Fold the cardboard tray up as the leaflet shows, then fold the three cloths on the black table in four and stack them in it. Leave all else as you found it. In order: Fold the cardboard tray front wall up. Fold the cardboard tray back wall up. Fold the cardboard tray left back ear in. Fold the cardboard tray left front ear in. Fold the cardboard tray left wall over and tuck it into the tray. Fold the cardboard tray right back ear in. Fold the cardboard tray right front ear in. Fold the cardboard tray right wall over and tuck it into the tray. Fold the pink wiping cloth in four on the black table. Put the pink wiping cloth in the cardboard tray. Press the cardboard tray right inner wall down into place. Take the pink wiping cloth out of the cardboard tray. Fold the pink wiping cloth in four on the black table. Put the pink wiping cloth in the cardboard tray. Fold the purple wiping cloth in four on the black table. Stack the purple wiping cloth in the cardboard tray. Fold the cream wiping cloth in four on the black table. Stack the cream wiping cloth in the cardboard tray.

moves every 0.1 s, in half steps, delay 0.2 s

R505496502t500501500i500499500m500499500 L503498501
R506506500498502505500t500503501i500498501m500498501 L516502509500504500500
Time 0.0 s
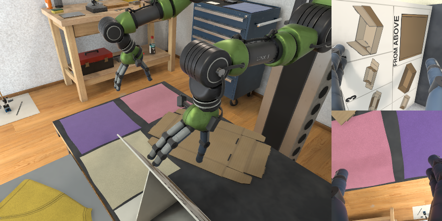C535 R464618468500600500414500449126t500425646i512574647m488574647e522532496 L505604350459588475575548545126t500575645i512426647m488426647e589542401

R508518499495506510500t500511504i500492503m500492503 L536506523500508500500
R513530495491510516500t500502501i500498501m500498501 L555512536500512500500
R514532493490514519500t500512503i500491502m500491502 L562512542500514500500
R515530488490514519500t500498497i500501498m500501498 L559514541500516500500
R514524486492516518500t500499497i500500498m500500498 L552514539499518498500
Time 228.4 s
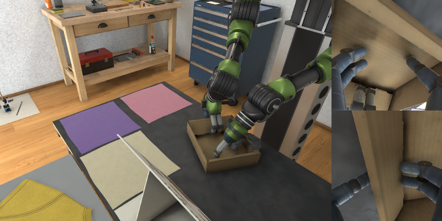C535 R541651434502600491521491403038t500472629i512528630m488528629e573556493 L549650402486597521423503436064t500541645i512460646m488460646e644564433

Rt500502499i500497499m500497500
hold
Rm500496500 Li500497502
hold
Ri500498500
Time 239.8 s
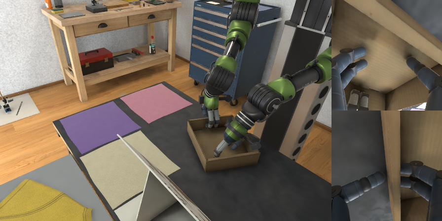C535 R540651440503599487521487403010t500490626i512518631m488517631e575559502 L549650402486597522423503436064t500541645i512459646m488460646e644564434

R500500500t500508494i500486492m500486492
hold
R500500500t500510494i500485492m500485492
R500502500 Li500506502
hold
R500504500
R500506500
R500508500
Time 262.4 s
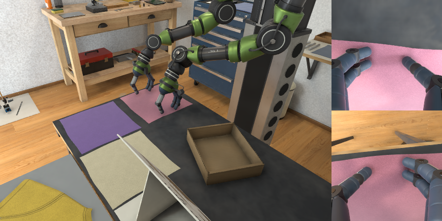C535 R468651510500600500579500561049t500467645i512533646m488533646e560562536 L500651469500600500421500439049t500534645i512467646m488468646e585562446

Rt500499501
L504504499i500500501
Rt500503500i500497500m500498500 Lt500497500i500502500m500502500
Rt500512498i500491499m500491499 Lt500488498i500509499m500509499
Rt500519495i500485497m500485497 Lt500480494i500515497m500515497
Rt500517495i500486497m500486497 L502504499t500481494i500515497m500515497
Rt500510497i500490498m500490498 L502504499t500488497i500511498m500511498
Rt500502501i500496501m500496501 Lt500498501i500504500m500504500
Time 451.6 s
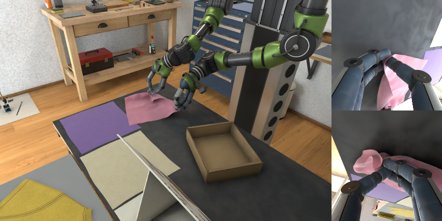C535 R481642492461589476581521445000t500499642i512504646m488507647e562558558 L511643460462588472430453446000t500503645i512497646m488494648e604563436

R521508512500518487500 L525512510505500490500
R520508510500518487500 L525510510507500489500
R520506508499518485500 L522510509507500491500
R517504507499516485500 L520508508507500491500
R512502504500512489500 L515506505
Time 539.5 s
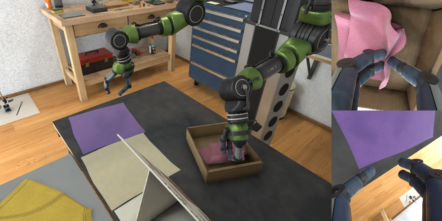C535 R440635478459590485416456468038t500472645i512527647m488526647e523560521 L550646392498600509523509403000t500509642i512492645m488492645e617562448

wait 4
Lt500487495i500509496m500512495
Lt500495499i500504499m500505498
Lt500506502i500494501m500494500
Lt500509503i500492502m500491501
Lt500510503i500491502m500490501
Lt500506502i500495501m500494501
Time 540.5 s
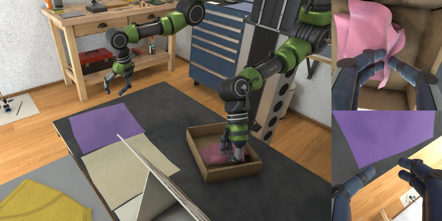C535 R440635478459590485416456468038t500472645i512527647m488526647e523560521 L550646392499600508522508403001t500509643i512491645m488491646e617562448

Lt500502500
hold
L500496500t500503500i500497500m500497500
Lt500503500
L501492502
L503486501503500501500
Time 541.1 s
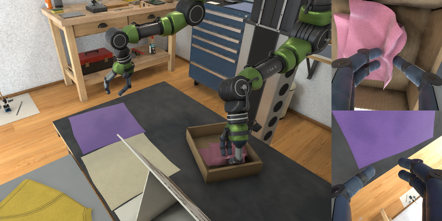C535 R440635478459590485416456468038t500472645i512527647m488526647e523560521 L550646392499600508522508403019t500519645i512483647m488482647e617562448

L503474501505500502500
L503462501507500502500
L501454504
L500450506504500501500
L500452506505498502500t500501500i500499500m500499500
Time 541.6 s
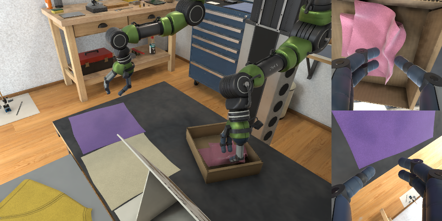C535 R440635478459590485416456468038t500472645i512527647m488526647e523560521 L550642392498599510522511403024t500521646i512480647m488480647e617561449

L498456507507494502500
L496460508510490503500t500501500i500498500
L493460511510488503500t500501500m500499500
L491462516510488503500t500501500i500498500m500499500
L490462520509488501500t500501500m500499500
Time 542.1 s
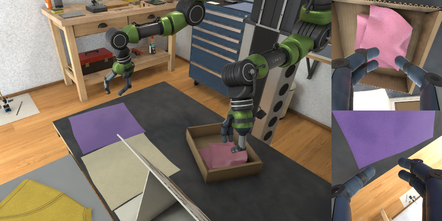C535 R440635478459590485416456468038t500472645i512527647m488526647e523560521 L550632393496599515525515404025t500522646i512479647m488479647e618561450

L487464524509490501500t500502500m500498500
L485464524507490502500i500499500
L488470521507492502500t500501500m500499500
L495482515505494502500
hold
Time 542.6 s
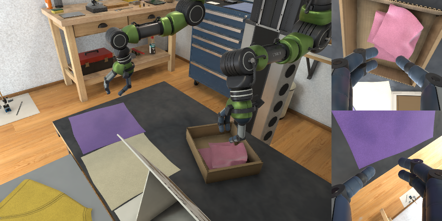C535 R440635478459590485416456468038t500472645i512527647m488526647e523560521 L547624397493598520533521408029t500524646i512478647m488477647e618561449

hold
hold
L499500504503486501500t500499500i500501500m500501500
L499500509503474503500
L498502513504464505500t500495499i500504499m500504499
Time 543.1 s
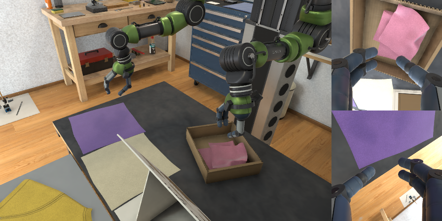C535 R440635478459590485416456468038t500472645i512527647m488526647e523560521 L546622399491597522535524410030t500524646i512477647m488477647e618561449

L501502515506462506500t500498500i500502500m500502500
L499504515506460506500t500495499i500504499m500504499
L499504515506460506500t500501500i500499500m500499500
L499504515506460506500t500500501i500501500m500501500
L499506515506462506500t500501500m500499500
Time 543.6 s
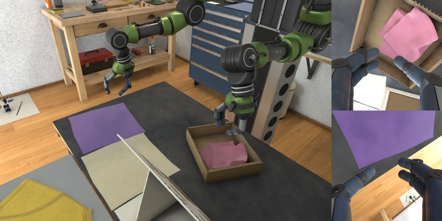C535 R440635478459590485416456468038t500472645i512527647m488526647e523560521 L545622401482596522557529423022t500520645i512480646m488481646e618561449

L499506515506460506500t500495498i500503499m500503499
L497508516506462506500t500498500i500502500m500502500
L497508516506460506500t500495499i500503499m500503499
L497508516506462506500t500500501i500501501m500501501
L496508514505460507500t500498500i500502500m500502500
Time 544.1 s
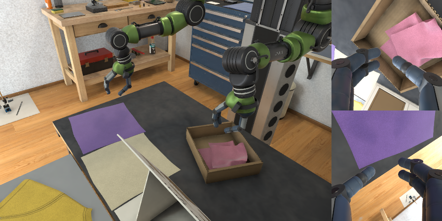C535 R440635478459590485416456468038t500472645i512527647m488526647e523560521 L544624405471594520575535444019t500518645i512482646m488482646e619561450

L496510514505462507500t500493497i500506498m500506498
L495512515505462507500t500499500i500501500m500501500
L495516517502464506500t500502501i500499501m500498501
L493520517502464506500t500501501i500499501m500499501
L494524519502464506500t500502501i500499501m500500501
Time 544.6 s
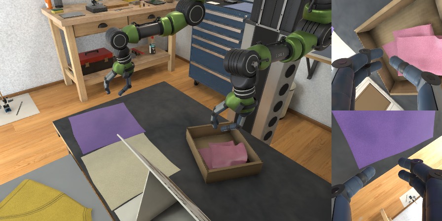C535 R440635478459590485416456468038t500472645i512527647m488526647e523560521 L543626407462591513586540469011t500514644i512486646m488485645e622560452

L492530520502464506500
L494532519499464504500m500499500
L493534515499464504500i500501500m500501500
L493534515499464504500
L494534513502464506500t500496499i500504499m500504499
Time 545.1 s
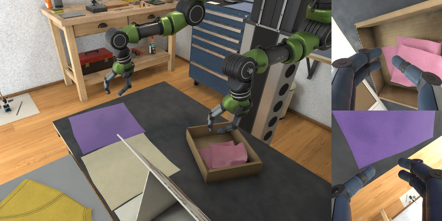C535 R440635478459590485416456468038t500472645i512527647m488526647e522560521 L541632411456590502590544494015t500516645i512484647m488484646e624560451

L496532512502466506500t500500501i500501500m500501500
L498528507501474504500t500496499i500504499m500503499
L499526504t500501500i500499500m500499500
L497524503501492502500
L497524503m500499501
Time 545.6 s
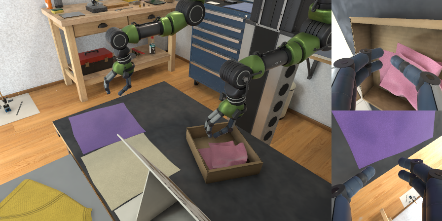C535 R440635478459590485416456468038t500472645i512527647m488526647e522560521 L539639413455589491587546515010t500514645i512487646m488487646e626560450

L496524501500496500500
L498524501500496500500
L498522501
L500520500500496500500
L500514500
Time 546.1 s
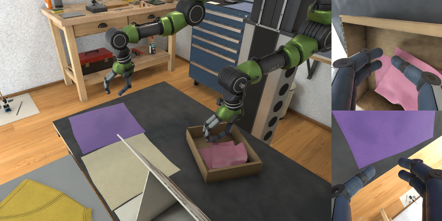C535 R440635478459590485416456468038t500472645i512527647m488526647e522560521 L538645413455589490587546519013t500516645i512485646m488486647e624560448

hold
hold
hold
L501502502
L499504503
L499506503
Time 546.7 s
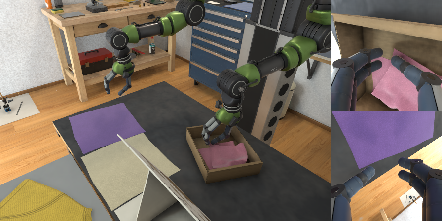C535 R440635478459590485416456468038t500472645i512527647m488526647e523560521 L538647413455589489586546520013t500516645i512485646m488486647e623560448

hold
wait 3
L500500500
L500502500
L498502501
L496502499
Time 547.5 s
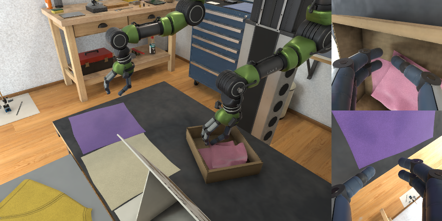C535 R440635478459590485416456468038t500472645i512527647m488526647e523560521 L538648413455589489586546520013t500516645i512485646m488486647e622561448

L493502498
L490502497t500500501
L489502498
L487498498t500501501
L487498498
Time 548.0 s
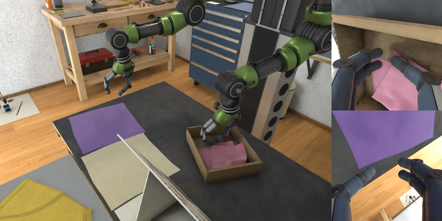C535 R440635478459590485416456468038t500472645i512527647m488526647e522560521 L536649413455589489586546520012t500515645i512485646m488486647e621561447

L489496498t500502501
L489496498t500502501
L491498499
L494498500
Lt500501500
